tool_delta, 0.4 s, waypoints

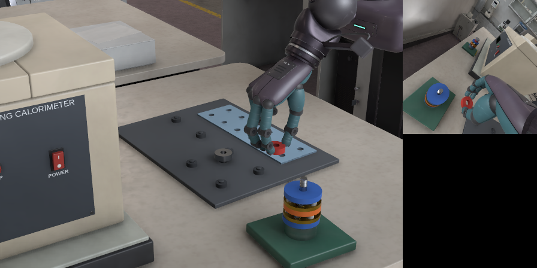R 119 476 973, 0 100 0, -85 0 -53, 24, tips 15 27 124, 24 65 125, 6 67 125, -10 42 56, -22 41 51. Base. Camera 631, 0 43 90, 100 1 0

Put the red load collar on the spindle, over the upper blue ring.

R572499511500500500485t501511498i499494499m500496498r500501499l500501500 B500500500
